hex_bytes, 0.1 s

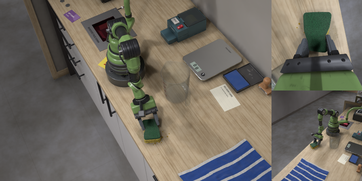R -99 1513 1032, 23 85 -47, -95 10 -28, 51. Camera 1542, -8 78 62, 99 10 0

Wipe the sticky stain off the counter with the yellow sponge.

8047D08088108037DC7A3
